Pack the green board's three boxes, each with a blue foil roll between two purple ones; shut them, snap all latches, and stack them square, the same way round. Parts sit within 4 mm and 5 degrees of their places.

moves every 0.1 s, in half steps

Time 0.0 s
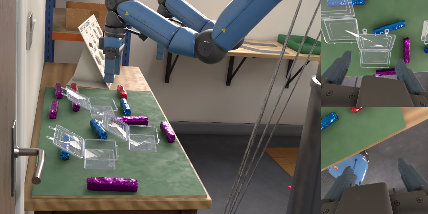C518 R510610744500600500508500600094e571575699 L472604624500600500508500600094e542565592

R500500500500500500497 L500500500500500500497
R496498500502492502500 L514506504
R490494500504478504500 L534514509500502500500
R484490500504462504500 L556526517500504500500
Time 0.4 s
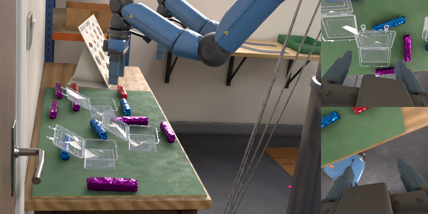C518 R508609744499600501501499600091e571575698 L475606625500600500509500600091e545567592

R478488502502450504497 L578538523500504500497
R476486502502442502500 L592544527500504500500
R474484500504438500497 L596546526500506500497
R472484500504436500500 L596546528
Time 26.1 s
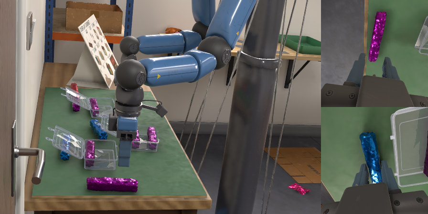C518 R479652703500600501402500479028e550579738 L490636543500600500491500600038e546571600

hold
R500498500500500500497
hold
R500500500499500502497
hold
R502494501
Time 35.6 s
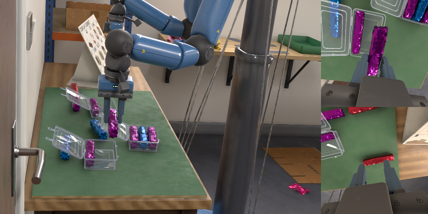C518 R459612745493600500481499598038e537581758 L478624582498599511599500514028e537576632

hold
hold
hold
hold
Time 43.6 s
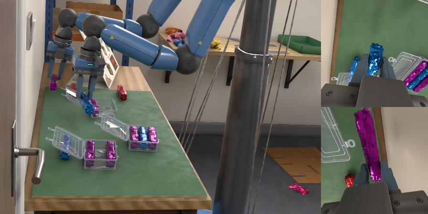C518 R411630706482598496403482482029e493579740 L451625632492600500594508532028e530589648

R589462501498496491500 L553494394508514494500
R617508504497496487500 L554500392505514495500
R630530508496496484500 L554500392505516497500
R633530506496496484500 L553502396507516498500
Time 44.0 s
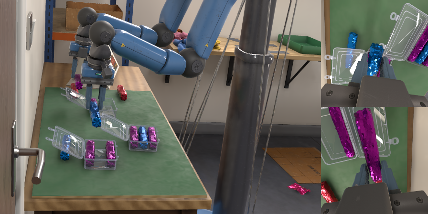C518 R436631707492599493403490479029e508587745 L462625608495600506598504521028e533589641

R631528506496496484500 L549516403507514496500
R625528504496496484500 L541532416505512495500
R600524504497498487500 L525542447
R569516504498498491500 L510546480501502498500
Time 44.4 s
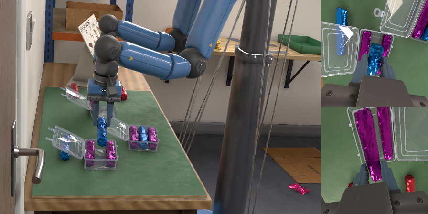C518 R458636707500600491403498477029e525593752 L469631593498599511599501515028e533588634

R536508503 L503530497
R512504501
R504502501499500498500
R502500501
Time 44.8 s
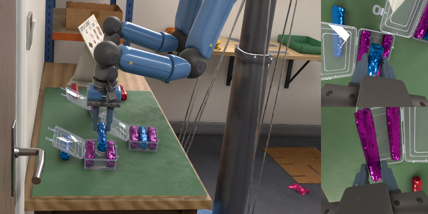C518 R462637708503599490403500477029e529593754 L470635593498599511599500514028e534588634

hold
R501502498 L499502502
R504514485 L498514516498500499500
R505526472 L496528530
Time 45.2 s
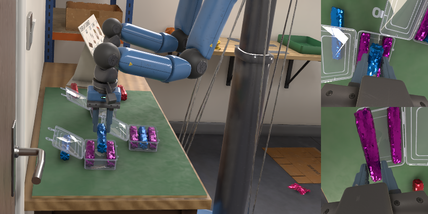C518 R463639705503599490403500477029e528593753 L469637595499599510599500515028e534588635

R503528480 L496528522
R502522494 L498522506
R501520504 L501520496
R500520508 L502518492
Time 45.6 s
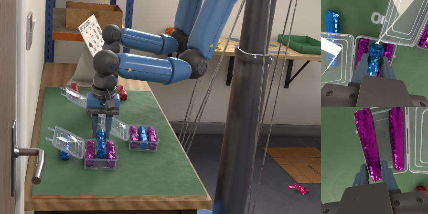C518 R463644704503599490403500477029e528593753 L469643596499599510599500514028e535589637

R500516506502500501500 L502518494498500501500
R501514502506500502500 L500516500494500500500
R505512497511500505500 L499518504488500497500
R505510495515500504504 L498518506484500498505
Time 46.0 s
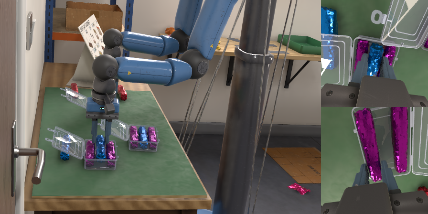C518 R463648704500600496403500477033e529593753 L469647596500600504599500514028e536589638

R503506497510500503500 L501512504488500499500
R502504501504500501500
L500502500
R500500500502500501500
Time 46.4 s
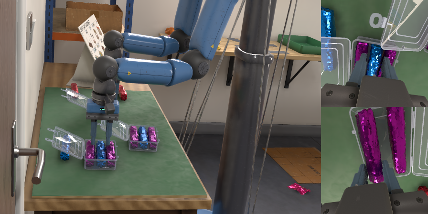C518 R464648704500600500403500477033e528593752 L469648596500600500599500514033e537590639

hold
L500498500
hold
R500494500 L500494500
R500472500 L498472499
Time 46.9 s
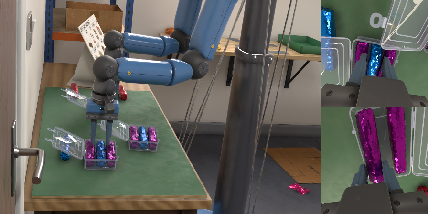C518 R464648704500600500403500477033e528593752 L469648596500600500599500514033e537590639

R500448500 L489452495
R500440500 L452454479499500502500
R500448500 L413466462498500506513
R498470499 L396476454498500506500
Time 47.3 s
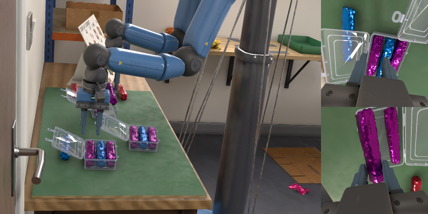C518 R464636704499600500403499477033e527593751 L459639592498600499599502514033e528586634

L398480454498500506500
R500500500 L419482464498500506500
L444486477
L474492489
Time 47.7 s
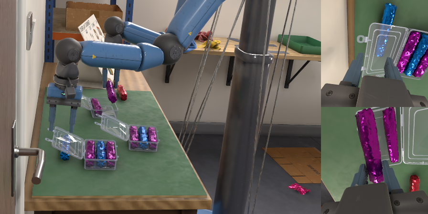C518 R463636704500600500403500477033e527593751 L441636584495600499599505514046e512576626

R502498501 L495496497499500502500
hold
hold
R494496523500504500505 L498528499
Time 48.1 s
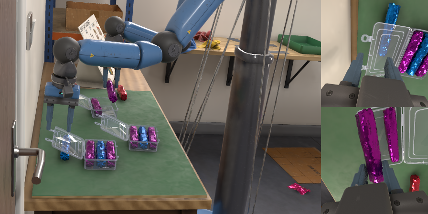C518 R464635704500600500403500477033e527593751 L440635583494600499599506514046e512575625

R489492551500508500500 L498554499
R483490578500514500500 L500552500
R478486598500518500500 L504536501
R478484606500518500500 L510514503
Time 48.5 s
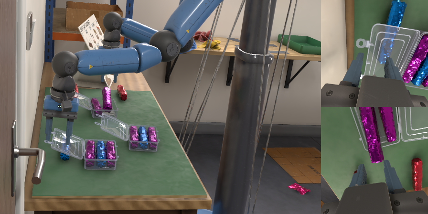C518 R460633720500600500401500487038e530593755 L439645583494600499599506514046e511574625

R477484602500518500500 L516492502
R482488582500514500500 L520470501
R488492555502510501500 L526458503
R495496528 L532454504
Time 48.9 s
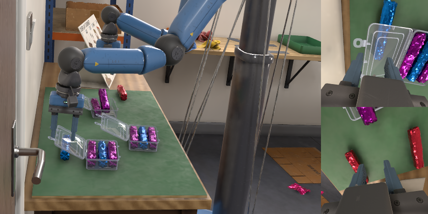C518 R456631737500600499400500497038e531593757 L443641584494600499599506514046e515578627

L538458506502500499500
L542464507501500496500
L544468506502500494500
L546472506502500494500
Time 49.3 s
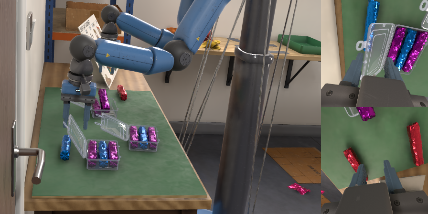C518 R456630739500600500400500498038e531593757 L452631585496600499599504514046e521582629

L548478507502500494500
L550486507
L552492508501500496500
L556502509
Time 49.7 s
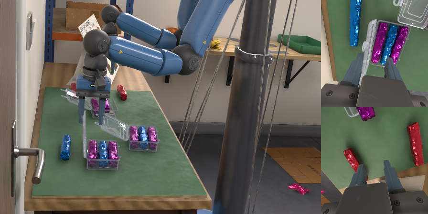C518 R456630739500600500400500498038e531593757 L464628587499600500599501514046e528586632

L558512509
L562526508501500498500
L562536508
L554546508
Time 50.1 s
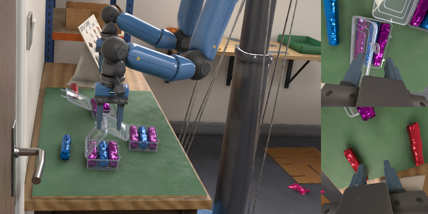C518 R456630739500600500400500498038e531593757 L477633589500600500599500514046e539590637

L542554507
L530552504
L518546503
L508534502
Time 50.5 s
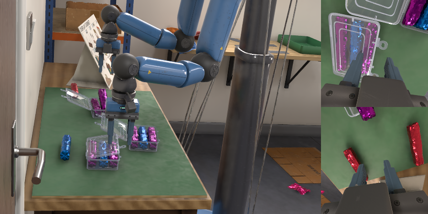C518 R456630739500600500400500498038e531593757 L484643590500600500599500514046e545592641

L504522501
L502512501
L500500500
L500480500
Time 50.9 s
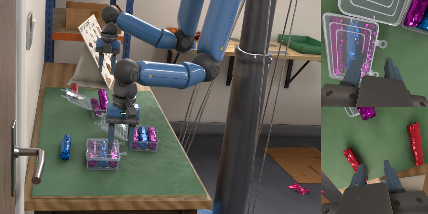C518 R456630739500600500400500498038e531593757 L485647590500600500599500514046e545592642

R500500500 L492458500
L454458500
L415472500500500500497
L395482499
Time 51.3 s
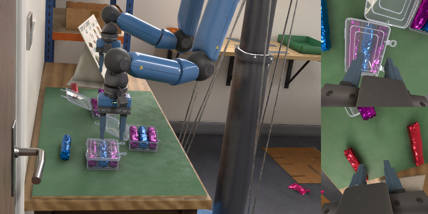C518 R456630739500600500400500498038e531593757 L475640590500600500599500514046e538590638

L390488500
L393490498
L401490500499500502497
L423490500
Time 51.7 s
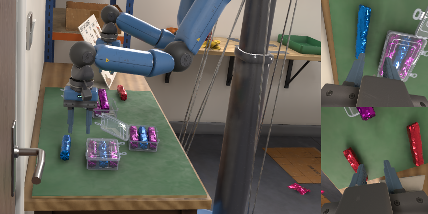C518 R456630739500600500400500498038e531593757 L451638590500600500599500514040e520582630

L448492501
L475496500
L494498500
hold
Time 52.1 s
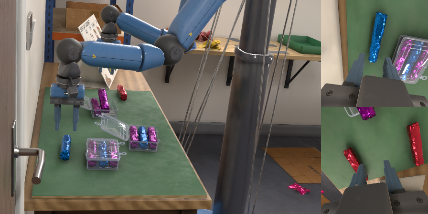C518 R456630739500600500400500498038e531593757 L444637590500600500599500514040e514578629

L500500500500500500497
L500500500500500500497
L500502500
L500516508
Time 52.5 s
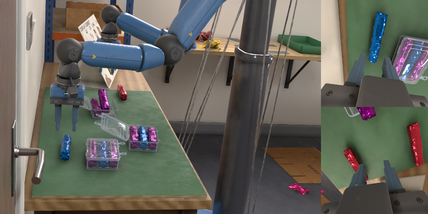C518 R456630739500600500400500498038e531593757 L444637590500600500599500514037e514578629

L500532516500498500497
L498548524
L497556526500500500497
L499552518500500500500
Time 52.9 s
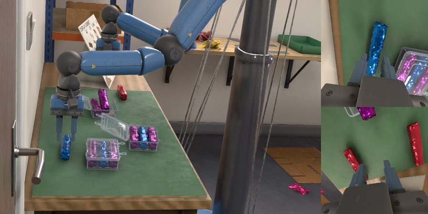C518 R456630739500600500400500498038e531593757 L443648595500600500599500515031e514579631

L500538506500500500497
L500518500
L500506500500500500497
L500502500
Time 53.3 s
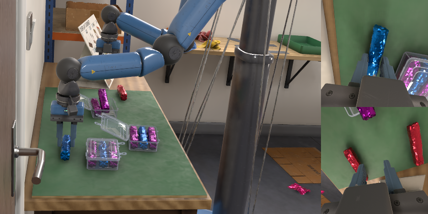C518 R456630739500600500400500498038e531593757 L443652595500600500599500515028e513578631

L500502500500500500497
L500502500500500500497
hold
L500502500500500500497
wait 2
L500498500
L500476500
L500448500
L500418508
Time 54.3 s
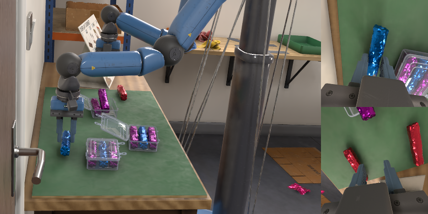C518 R456630739500600500400500498038e531593757 L443646595500600500599500515028e514579631

L498406524500498500500
L492434562502498501500
L486470600504498501500
L484494616504496499500
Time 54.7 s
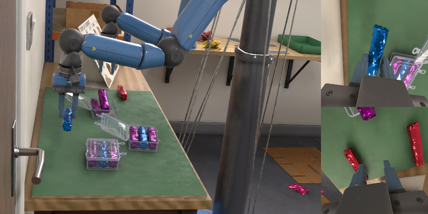C518 R456630739500600500400500498038e531593757 L442633605499600501599501516028e516581637

L485504618504496499500
L489506617506496502500
L498506617
L510506617504498501500
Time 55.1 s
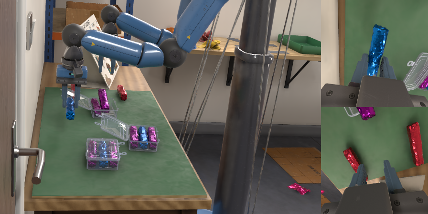C518 R456630739500600500400500498038e531593757 L439633635499600504598501519028e518584646

L523504616506496500500
L534504613
L543504609504498501500
L548504606504498501500
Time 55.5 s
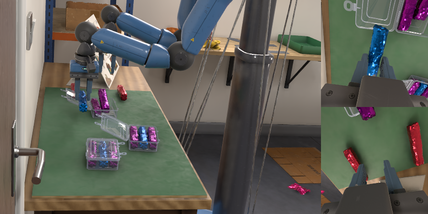C518 R456630739500600500400500498038e531593757 L445634657498600506598500521028e526588654

L549504604504498501500
L549506604504498501500
L545506597504498499500
L536504576504498499500
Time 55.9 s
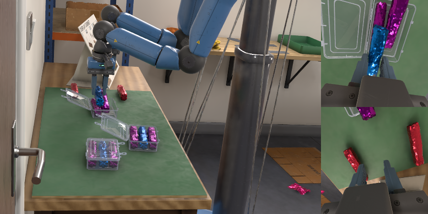C518 R456630739500600500400500498038e531593757 L456636680497600508597501523028e535590659

L523500552
L512500526
L502500507
L500500500502500501500
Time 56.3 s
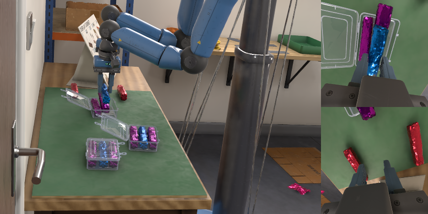C518 R456630739500600500400500498038e531593757 L460636690497600509597500524028e537591660

hold
R501500496500500500504 L501496496
R502502478504496501500 L505480481
R502504453512490503500 L510466455496500499500
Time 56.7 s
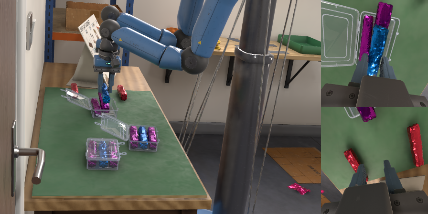C518 R456631737500600501400500497042e530593757 L461634688497599510597500523028e538591660

R504506424518484503500 L519470420490500497500
R505508402522480504500 L525482397488500497500
R507508396524478504500 L522490409489500495500
R507508403522480502500 L516494434491500495500
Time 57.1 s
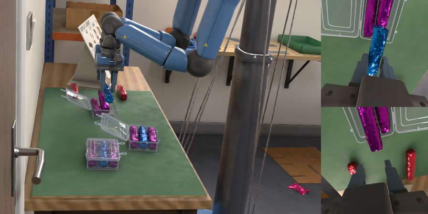C518 R457632717495598517402498482042e525592750 L465629669499600503597500524028e542592656

R504506424516484500500 L509496465494500498500
R503504449510488501500
R502502476
hold
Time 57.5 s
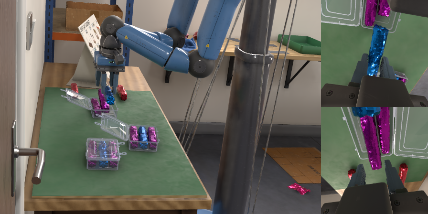C518 R458634705493596526404500473042e520590743 L466629665500600500597500524028e543592655

R500498500500500500500
hold
R501504498 L501500498
R502526492502502501500 L503500488
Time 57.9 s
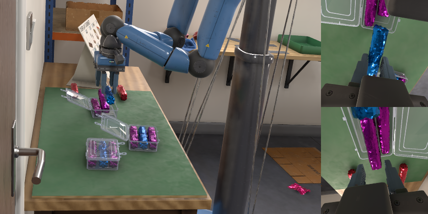C518 R458634705493596526404500473042e520590743 L466629665500600500597500524028e543592655

R504548485504504501500 L505500481
R503550488 L504500486
R501542498500500500497 L502498492
R499530502500500500500 L503498490
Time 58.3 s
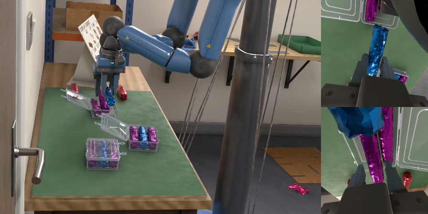C518 R458644703493596528403501475042e520590742 L467629662500600500597500524028e543592655

R499518502 L504500485
R500508500500500500497 L503500488
hold
R500498500500500500497
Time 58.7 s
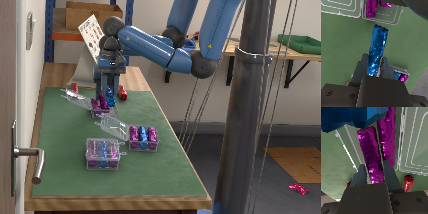C518 R458647703493596529403501475036e520590742 L467629660500600500597500523028e544593654

hold
R500500500500500500497
hold
R500500500500500500497
hold
R502500501500500500497
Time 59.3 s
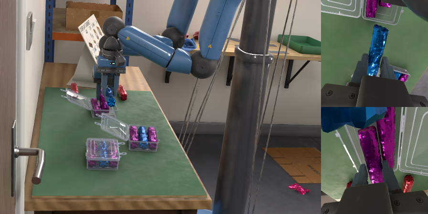C518 R458647703493596529403501475032e520590741 L467629660500600500597500524028e544592654

R502496501
R500478500496500499500
R501458498490500499500
R501440496483500495500
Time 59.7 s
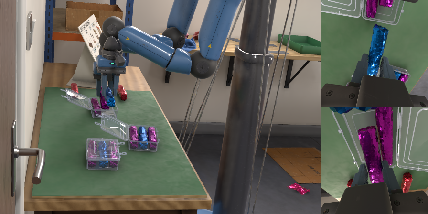C518 R458642703493597525403500475032e520590743 L467629659500600500597500524028e544592654

R505430495477500494500
R524446502480500497500
R547474510485500500500
R566516516490500497500
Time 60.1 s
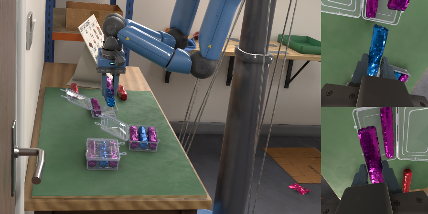C518 R462631703496599512403499475032e525592748 L467629659500600500597500524028e544593654

R580552519491500494500
R580564519489500493500
R572560517489500495500
R556546515492500498500
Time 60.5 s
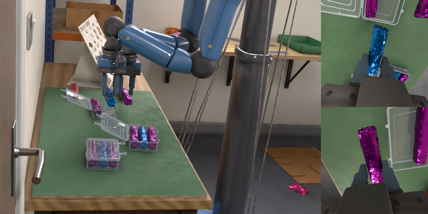C518 R480643707500600503403501475032e539594760 L467629660500600500597500524028e544592654

R539534510494500498500 L499500504
R519526505 L495504519502500501500
R506522502 L489510541504500501500
R500520500 L484514566506500502500
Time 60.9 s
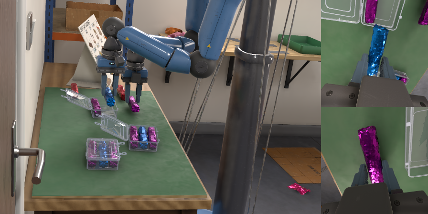C518 R486649709500600500403500475032e543593764 L467630663500600501597500524028e543592655

R498520499500500500512 L479518586508500502500
L478520591510500503500
R500502500 L479518586510500503500
L484514568508500502500
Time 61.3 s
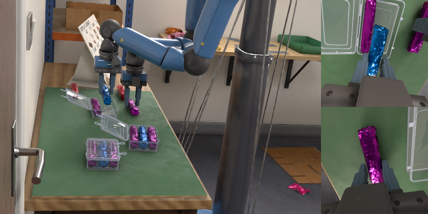C518 R485653709500600500403500475033e543593764 L462635683498600508597500524028e539591659

L490510547506500502500
L494504523
R500496500
R500480500
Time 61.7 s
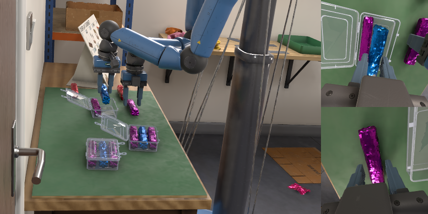C518 R486652709500600500403500475044e543593764 L460636690498599510597500524028e537591660

R499462504500500500497
R496448515
R493442525
R495452528
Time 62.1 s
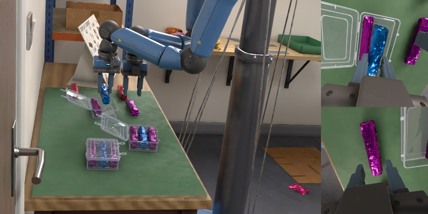C518 R485642712500600500403500475044e544593764 L460636690498599510597500524028e537591660

R496466522
R497484512500500500497
R499496504
hold
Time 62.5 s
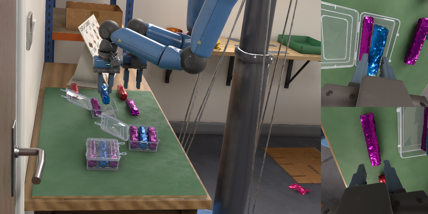C518 R484637715500600500403500475038e545593765 L460636690498599510597500524028e537591660

hold
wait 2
R496510484500500500503
R489524470500500500505
R486536459500502500500
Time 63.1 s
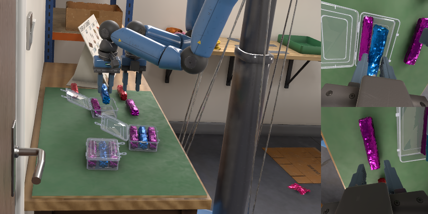C518 R483640712500600500403500475044e543594763 L460636690498599510597500524028e537591660

R485544455
R490544468
R497536489
R501518498499500502500
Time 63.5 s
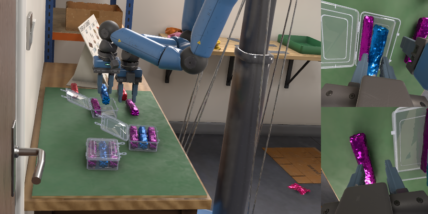C518 R481649705501600500403501476043e539594760 L460636689498599510597500524028e537591660

hold
hold
hold
R502504501
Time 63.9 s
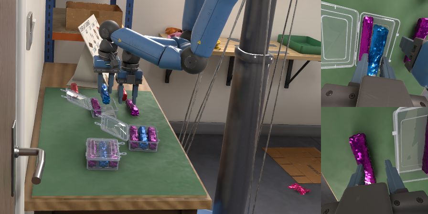C518 R481650705500600500403500476043e539594760 L460636690498599510597500524028e537591660

R504506501
R502504501
R504502501
R512502503
